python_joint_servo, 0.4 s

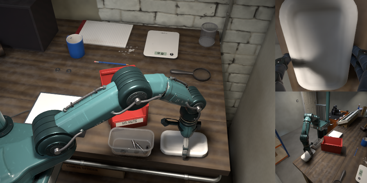R joints -39 10 59 71 0 50 -64, 533 291 29, 0 0 -100, -6 100 0, 94, tips 0 -55 122, 10 53 123, -10 53 123. Torso joints 763. Camera 460 -301 897, -11 68 -72, 99 15 -1
arm.servo_j([-0.677, 0.173, 1.033, 1.236, 0.001, 0.875, -1.124])
arm.gripper.move(0.094)
arm.move_thumb(0.000, -0.055, 0.122)
arm.move_index(0.010, 0.053, 0.123)
arm.move_middle(-0.010, 0.053, 0.123)
torso.move(0.763)

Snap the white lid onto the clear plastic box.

arm.servo_j([-0.677, 0.173, 1.034, 1.235, 0.001, 0.876, -1.124])
arm.gripper.move(0.076)
arm.move_thumb(0.000, -0.012, 0.120)
arm.move_index(0.010, 0.019, 0.123)
arm.move_middle(-0.010, 0.020, 0.124)
